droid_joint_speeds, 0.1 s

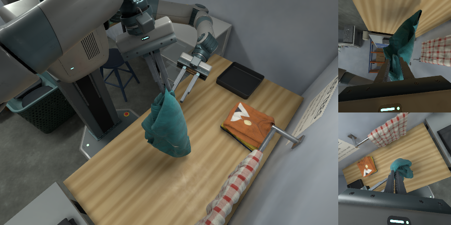R joints 114 15 -79 101 -84 97 122, 577 22 1229, 34 5 -94, -54 -81 -24, 5. L joints 55 61 -55 121 120 -38 -31, 547 116 1082, 19 -94 -30, 95 25 -20, 36. Torso joints 705. Base. Camera 822 -233 1608, -38 43 -82, 75 67 0

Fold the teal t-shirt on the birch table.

[0.00, 0.00, 0.00, 0.00, 0.00, 0.00, 0.00, 1.00, -0.02, -0.01, 0.03, -0.03, 0.07, -0.06, -0.06, 0.72, 0.000, 0.000, 0.000, 0.00]
